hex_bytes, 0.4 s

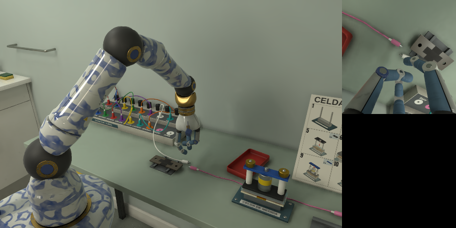R 45 558 903, 5 100 -3, -86 5 51, 24, tips 0 22 120, 17 10 146, -17 9 146. Base. Camera 626, -2 41 91, 100 5 0

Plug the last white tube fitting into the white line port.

81182287B8227F37B2D3D800800800800800800800800800800800800
